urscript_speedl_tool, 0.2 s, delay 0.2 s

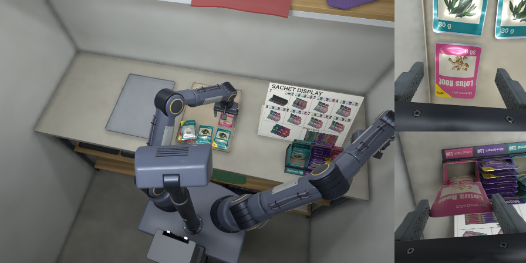R 607 1046 424, -1 100 -3, -98 0 22, 79. L 85 1220 699, 0 100 0, -96 0 28, 92. Base. Camera 1305, -5 89 45, 100 5 0

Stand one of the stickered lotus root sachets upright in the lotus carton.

speedl(in_tool([-0.005, -0.002, 0.110, 0.00, 0.00, 0.00]), a=5) # right
rq_move(75) # right
speedl(in_tool([0.005, -0.002, 0.097, 0.00, 0.00, 0.00]), a=5) # left
rq_move(55) # left
set_base([0.000, 0.000, 0.00])
